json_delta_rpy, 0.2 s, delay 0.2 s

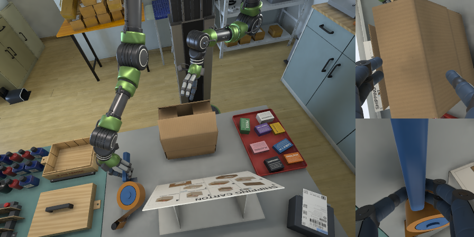R 604 -453 854, 27 31 -91, 10 93 34, 15, tips 0 -16 143, 12 16 146, -12 17 147. L 351 -110 1017, 70 -43 -57, -49 30 -82, 96, tips 0 57 146, 12 -56 147, -12 -56 147. Base. Camera 931 -185 1611, -61 1 -79, 15 98 -11

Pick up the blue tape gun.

{"right": {"position": {"x": 13.6, "y": 17.2, "z": 10.4}, "rotation": {"roll": 7.3, "pitch": 0.6, "yaw": -10.5}, "grip": 0.00}}
